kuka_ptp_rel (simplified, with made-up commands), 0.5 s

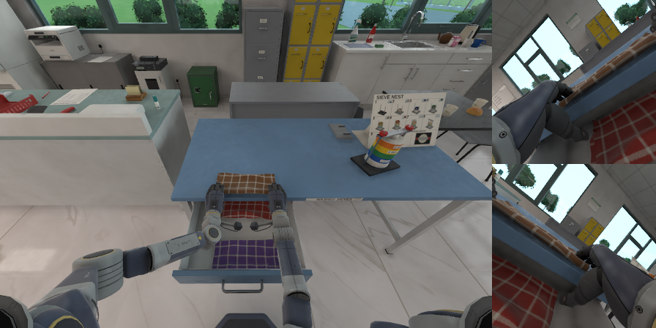R joints -66 19 76 62 -26 12 6, 612 -116 781, 69 0 -73, 73 0 69, 82, tips 15 0 124, 21 96 125, 4 98 125, -13 95 122, -27 94 108. L joints 35 40 -110 62 -58 -52 125, 611 116 781, 68 0 -73, -73 0 -68, 82, tips 15 0 125, 21 -97 126, 4 -97 125, -13 -95 122, -28 -97 106. Torso joints 613. Base. Head 0 44. Camera 115 1 1478, 72 0 -70, 0 -100 0

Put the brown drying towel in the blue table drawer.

R: PTP_REL {A1 -4.06, A2 -0.53, A3 5.03, A4 -1.67, A5 2.06, A6 7.90, A7 -2.48}
R: GRIP(65.2)
R: SET_thumb({thumb_x 0.0, thumb_y 6.1, thumb_z -0.1})
R: SET_index({index_x 0.0, index_y -7.6, index_z -0.1})
R: SET_middle({middle_x 0.1, middle_y -5.2, middle_z 0.2})
R: SET_ring({ring_x 0.1, ring_y -7.6, ring_z -0.1})
R: SET_little({little_x 0.4, little_y -7.3, little_z 2.0})
L: PTP_REL {A1 0.00, A2 -1.58, A3 -1.84, A4 -1.76, A5 -6.19, A6 -4.21, A7 5.19}
L: GRIP(69.5)
L: SET_thumb({thumb_x 0.0, thumb_y -7.8, thumb_z 0.7})
L: SET_index({index_x 0.0, index_y 8.5, index_z -0.3})
L: SET_middle({middle_x 0.1, middle_y 8.2, middle_z 0.4})
L: SET_ring({ring_x 0.1, ring_y 8.2, ring_z -0.1})
L: SET_little({little_x 0.1, little_y 8.4, little_z 2.9})
